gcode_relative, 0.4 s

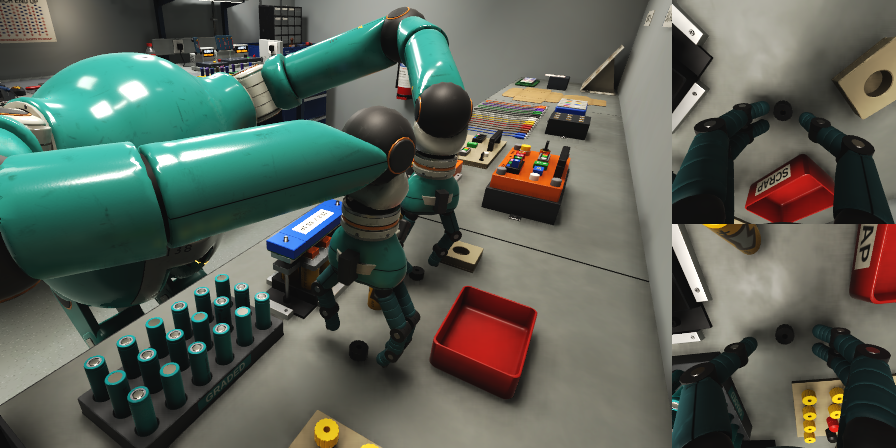R 528 -92 38, 0 0 -100, 100 -7 0, 61, tips 0 -39 145, 12 39 147, -12 40 147. L 529 110 37, 1 0 -100, 71 70 0, 33, tips 0 26 146, 12 -24 147, -12 -24 147. Base. Camera 680 -427 383, -44 76 -47, 86 52 4

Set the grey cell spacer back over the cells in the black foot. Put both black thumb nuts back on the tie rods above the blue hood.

T1 G91 G1 X-0.2 Y0.2 Z-10.1 A0.0 B0.0 C0.0 S35.6
T1 M100 (thumb) 0.0 12.3 0.2
T1 M100 (index) 0.0 -6.9 0.1
T1 M100 (middle) 0.0 -8.4 0.1
T2 G91 G1 X-0.2 Y-0.1 Z-10.6 A0.0 B0.0 C0.0 S32.9
